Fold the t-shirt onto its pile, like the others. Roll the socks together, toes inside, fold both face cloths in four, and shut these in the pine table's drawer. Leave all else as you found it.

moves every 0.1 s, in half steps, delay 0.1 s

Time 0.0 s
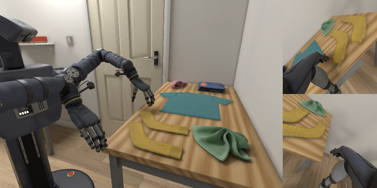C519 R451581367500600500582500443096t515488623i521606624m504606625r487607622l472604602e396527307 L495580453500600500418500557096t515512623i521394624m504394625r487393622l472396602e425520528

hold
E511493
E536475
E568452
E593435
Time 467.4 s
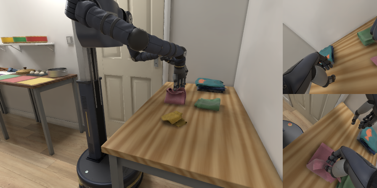C519 R548571479486591460528542586004t517538624i521558625m504557625r488552622l473554609e493497426 L569561530521598497404521516023t515472624i521434625m504434625r488433621l473431609e485530598

R507514527492498502500
R506514523494498501500m500496499
R505516519496500501500
R507516519i499492498
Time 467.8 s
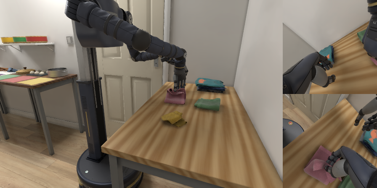C519 R550574484485588455526548584004t517538624i521558625m504557625r488552622l473554609e496497436 L569561530521598497404521516023t515472624i521434625m504434625r488433621l473431609e485530598

R507516519498500500500r500499500l500499500
R505516519i499491497
R504514516498500500500t500514495
Rm500496498r500499500
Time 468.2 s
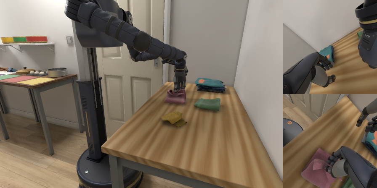C519 R551577488484587453526549583004t517538624i521557626m504556625r488552622l473553609e497499443 L569561530521598497404521516023t515472624i521434625m504434625r488433621l473431609e485530598

hold
hold
hold
hold
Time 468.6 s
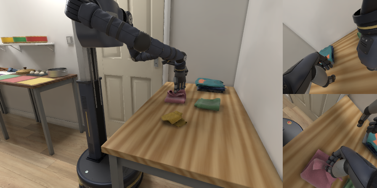C519 R551578489484587453526550583003t517538624i520557625m504556625r488551622l473553609e497499445 L569561530521598497404521516023t515472624i521434625m504434625r488433621l473431609e485530598

hold
hold
R500502498505500497500
R497504497509500496500
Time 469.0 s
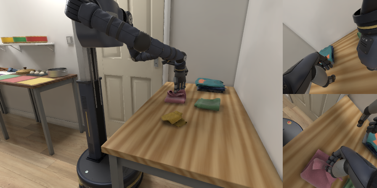C519 R552578489485587453526549583003t517538624i520557625m504556625r488551622l473553609e497499445 L569561530521598497404521516023t515472624i521434625m504434625r488433621l473431609e485530598

R497506497511500495500e495504470
R497506497511500495500
R500502498508500498500
hold
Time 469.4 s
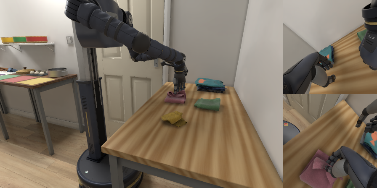C519 R551580489488591460528542587003t517538624i520558625m504556625r488551622l473553609e496500439 L569561530521598497404521516023t515472624i521434625m504434625r488433621l473431609e485530598

hold
R498500500
hold
hold
R500500498506500499500i500491497
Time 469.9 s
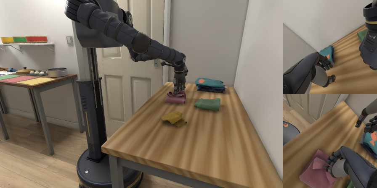C519 R551579489488591461528541587003t517538624i520558625m504556625r488551622l473553609e495500439 L569561530521598497404521516023t515472624i521434625m504434625r488433621l473431609e485530598

R500500498509500496500t499509497i500494498m500498499r500502500l499502500
R499500496511500495500t499501499i500498499m500502500r500506500l499506500
R498500499512500497500t498495500i500502500m500505500r500510500
R500500498512502497500t498492501i500505500m500506500r500510500l500509500
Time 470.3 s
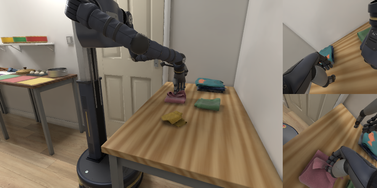C519 R551580489490594466529535589004t517538624i521558626m504557625r488553622l472555609e494502435 L569561530521598497404521516023t515472624i521434625m504434625r488433621l473431609e485530598

R500498500511500495500r500506500
R499500496512500497500t499493500i500506500m500505500r500506500l500508500
R498500499512500497500t500497500i500503500m500503500
R497500497512500497500t500495500i500505500m500505500r500506500l500506500
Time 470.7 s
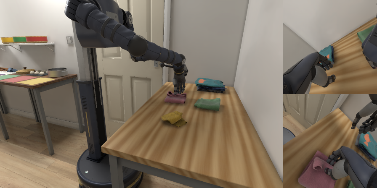C519 R551580489492596475530527592018t515530625i521563626m504563625r488563622l472564609e492504431 L569561530521598497404521516023t515472624i521434625m504434625r488433621l473431609e485530598

R500500498511500495500t500498500i500503500m500503500r500503500
R500500498509500496500t500495500i500505500m500506500r500506500l500506500
R500500498510500498500t500497500i500502500m500503500r500503500l500503500
R500498498512500497500t500494500i500506500m500506500r500506500l500506500
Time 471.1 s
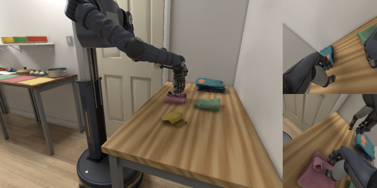C519 R551580489495598482530518593027t515526624i521568626m504568625r488568622l472571609e489506427 L569561530521598497404521516023t515472624i521434625m504434625r488433621l473431609e485530598

R499500496512500497500t500497500i500503500m500502500r500502500l500502500
R499500496511500495500t500494500i500506500m500506500r500506500l500506500
R498500499509500496500
R498500499506500499500
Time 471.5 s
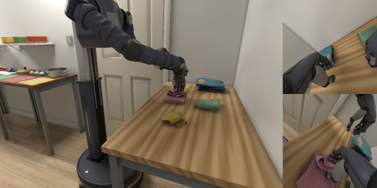C519 R551580488498600491531509595037t514521624i521573626m504573625r487573622l472576609e486508424 L569561530521598497404521516023t515472624i521434625m504434625r488433621l473431609e485530598

hold
hold
hold
hold
R502498508502500500500
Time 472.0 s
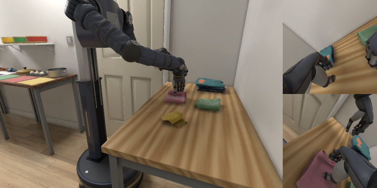C519 R551580488498600494531507595043t514518625i521576626m504577625r487577622l473579609e485509423 L569561530521598497404521516023t515472624i521434625m504434625r488433621l473431609e485530598

R504496517504500499500
R505496521506500499500
R505496519506500499500
R506498517506500499500
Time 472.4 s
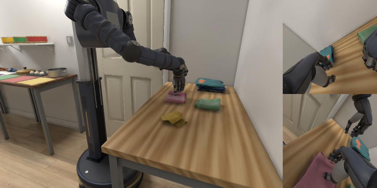C519 R552579492499600496531504595043t514518625i521576626m504577625r487577622l473579609e486509425 L569561530521598497404521516023t515472624i521434625m504434625r488433621l473431609e485530598

R506496517506500499500
R505486513506502499500 L500494498
R505478505506502499500 L497486497500502500500
R504474501506502499500e500490485 L497484497
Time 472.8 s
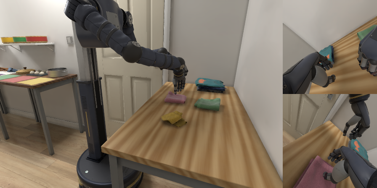C519 R553578495500600501531499595043t514518625i521576626m504577625r487577622l473579609e486510427 L569561530521598497404521516023t515472624i521434625m504434625r488433621l473431609e485530598

R502474501506502499500e500490485 L499484496
R504474501506504499500e499492488 L499484496
R506476500506504499500 L500486498
R502486501
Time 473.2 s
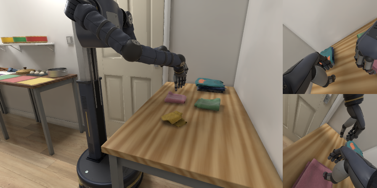C519 R554572496501600505533495594043t514518625i521576626m504577625r487577622l473579609e486508424 L569557529521598496404521517023t515472624i521434625m504434625r488433621l473431609e486530598

L500498500
R500500500
hold
R503498495
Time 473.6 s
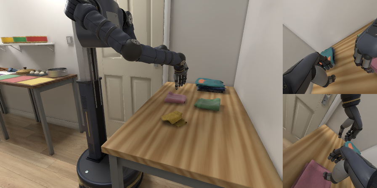C519 R554570496502600506534493594043t514518625i521576626m504577625r487577622l473579609e486508424 L569556529521598496404521517023t515472624i521434625m504434625r488433621l473431609e487529598

R512496474503502497500 L498496499
R525496450507506496500m500499500r500499500l500499500 L498494499
R529496437507506496500 L499492496
R529494437507506496500t501500500i500499500 L499492496
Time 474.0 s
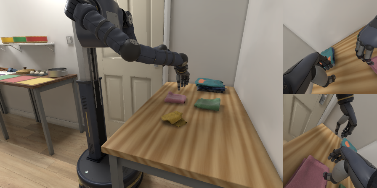C519 R558569489504599510536490593043t514518625i521576626m504576625r487577622l473579609e485508421 L569556529521598496404521517023t515472624i521434625m504434625r488433621l473431609e487529598

R530494439507506496500 L500492498
R530496439505506497500t500501500m500499500r500499500l500499500 L500492498
R528496439505506497500t500501500 L500492498
R530494439508506498500t500502500i500499500 L500492498
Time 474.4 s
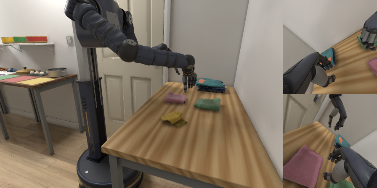C519 R565568475507599514540484590042t515518625i521575626m504575625r487576622l473578609e483508418 L568554528521598496404521517023t515472624i521434625m504434625r488433621l473431609e487529597

R530494439507506496500t500501500 L500492498
R530494439507506496500 L500492498
R530494439505506497500 L498492499
R527494446505506497500 L498492499
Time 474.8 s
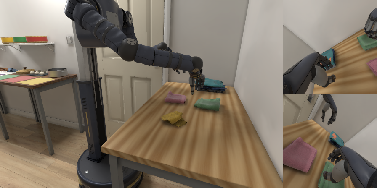C519 R572567462510598520544478587040t515519625i521574626m504575625r488575622l473577609e484507418 L568552528521598497404521517023t515472624i521434625m504434625r488433621l473431609e488529597

R516496467
hold
hold
R500500500500500500500
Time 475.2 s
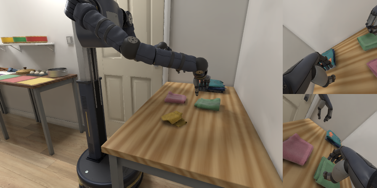C519 R575566456512597522545475586040t515519625i521574626m504575625r488575622l473577609e486505419 L568551527521598497404521517023t515472624i521434625m504434625r488433621l473431609e488529597

hold
hold
hold
L500504500
R500498500e499502490 L500510500e502510501
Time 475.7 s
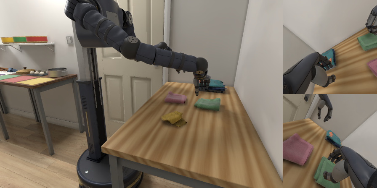C519 R575566456512597522545475586040t515519625i521574626m504575625r488575622l473577609e486505420 L568551527521598496404521517023t515472624i521434625m504434625r488433621l473431609e488529597

Re498510484 L500516500e504518501
Re496518483 L500522500e502524500
Re496520484 L500526500e502528500
Re498524482 L500532500e502534500
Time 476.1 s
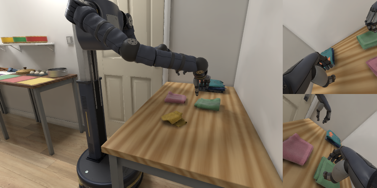C519 R575566456512597521545475586040t515519625i521574626m504575625r488575622l473577609e485507417 L568556527521598497404521517023t515472624i521434625m504434625r488433621l473431609e488533597

Re497526480 L500536500e502538500
Re498526482 L500538500e500540500
Re498526482 L500540500e500540500
Re498526484 L500540500e500540500
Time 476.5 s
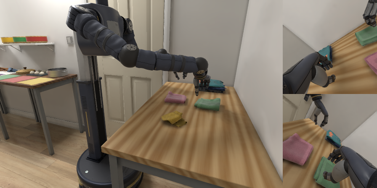C519 R575566456512597521545475586040t515519625i521574626m504575625r488575622l473577609e485513413 L568564527521598496404521517023t515472624i521434625m504434625r488433621l473431609e489541597

Re498524486 L498538500e502540500
Re501522487 L498534500e502536500
Re499518490 L500530500e502532500
Re500516492 L500526500e501526498
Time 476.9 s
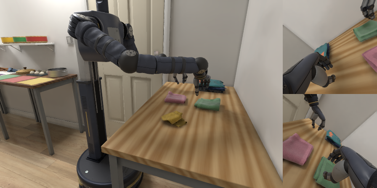C519 R575566456512597521545476586040t515519625i521574626m504575625r488575622l473577609e484518409 L568572527521598496404521517023t515472624i521434625m504434625r488433621l473431609e489550597

R500502500e501512496 L500520500e500520498
Re501508498 L500514500e500514498
hold
hold
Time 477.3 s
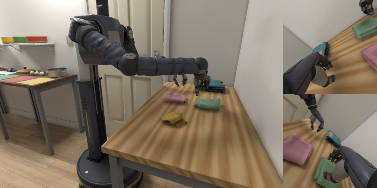C519 R575566456512597522545475586040t515519625i521574626m504575625r488575622l473577609e484521408 L568576527521598497404521517023t515472624i521434625m504434625r488433621l473431609e489554597

hold
hold
R514512488499504496500
R530522478496508491500
R537526474495512489500
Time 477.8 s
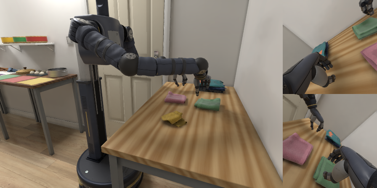C519 R576567455513597521546475585040t515519625i521574626m504575625r488575622l473577609e485521409 L568576527521598497404521517023t515472624i521434625m504434625r488433621l473431609e489554597

R537526474497512488500
R534526473497510488500
R533526475495510489500
R521526486496506493500
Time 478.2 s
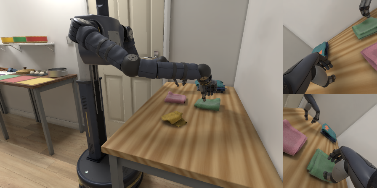C519 R585573449523596517551473582040t515519625i521574626m504575625r488575622l473577609e487523413 L568576527521598497404521517023t515472624i521434625m504434625r488433621l473431609e488554597

R507528496
R502528500
R502526500
R504526499
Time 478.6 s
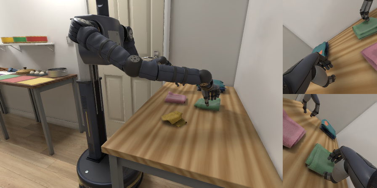C519 R588579447526595515552473581040t515519625i521574626m504575625r488575622l473577609e488524417 L568576527521598496404521517023t515472624i521434625m504434625r488433621l473431609e488554597

R502524500
R500514502
hold
hold
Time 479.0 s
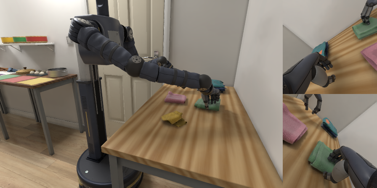C519 R588584447526595515552473581040t515519625i521574626m504575625r488575622l473577609e490525421 L568576527521598496404521517023t515472624i521434625m504434625r488433621l473431609e488554597

R500500500
R500504500
R502504500
R502506500
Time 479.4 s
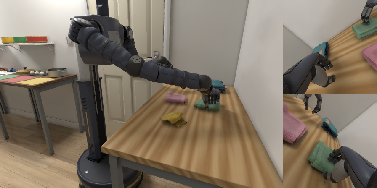C519 R588584447526595515552473581040t515519625i521574626m504575625r488575622l473577609e490525421 L568576527521598496404521517023t515472624i521434625m504434625r488433621l473431609e488554597

R502504501
R500506502
Ri500501500
R500506500
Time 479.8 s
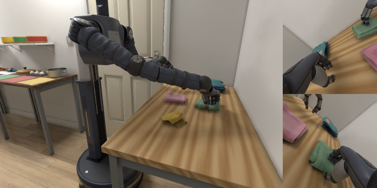C519 R589585447526595515552473581040t515519624i521574626m504575625r488575622l473577609e491524423 L568576527521598496404521517023t515472624i521434625m504434625r488433621l473431609e488554597

hold
hold
Rt500499500
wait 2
R500506502t500503500i500498500m500499500r500493500l500493500
R503504503t501511498i500494499m500497499
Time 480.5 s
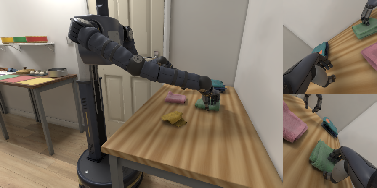C519 R589585447526595515552473581040t515519624i521574626m504575625r488575622l473577609e491524423 L568576527521598496404521517023t515472624i521434625m504434625r488433621l473431609e488554597

Rt501518496i500490498m500495499
R503502503t502519496i500489498m500494499r500497500l500497500
R501500504t501511497r500498500l500498500
R500502502t501504500m500496500r500497500l500497500
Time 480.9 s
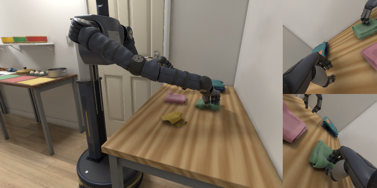C519 R589585448526595515552473581016t516536621i521566624m504569624r488568622l473570609e492524424 L568576527521598496404521517023t515472624i521434625m504434625r488433621l473431609e488554597

R502504501t500500501r500496500l500496500
R503504503t500496502i500498500l500496500
R503504503t500500501i500496500m500498500r500496500l500496500
R503504503t500503500i500496500m500497500
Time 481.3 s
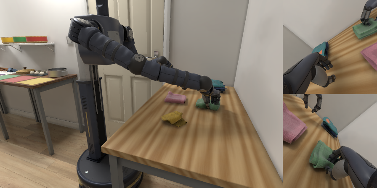C519 R590586449526595515552473581015t516535622i521564624m504567624r488564622l473566609e492523426 L568576527521598496404521517023t515472624i521434625m504434625r488433621l473431609e488554597

Rt500507498i500494499m500497500l500498500
R501504504t501510497i500493498m500496499r500497500l500498500
R503506503t501511496i500492498m500495499l500498500
R503504503t501511496i499492498l500498500
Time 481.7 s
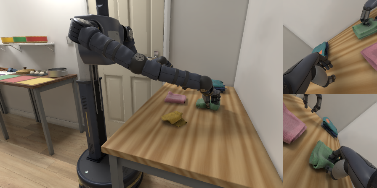C519 R590586449526595515552473581010t516538622i521562624m504564624r488561622l473563609e493523427 L568576527521598496404521517023t515472624i521434625m504434625r488433621l473431609e488554597

R501504504t501511496
R501504506i499492498m500496499r500498500l500499500
Rt501512496l500499500
R501506504i500491498m501496499l500499500
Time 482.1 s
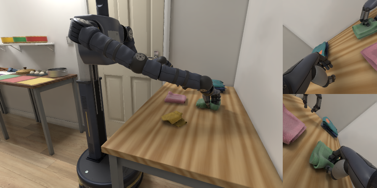C519 R591585450526595515552473581009t516538622i520561625m504563624r488559622l473561609e494522428 L568576527521598496404521517023t515472624i521434625m504434625r488433621l473431609e488554597

R500506502m501496499r500499500l500498500
Rt501513496i500491497m501495499r500498500
Ri500491497
hold
Rt501514495i500490497m500495498r500498499l500499500
hold
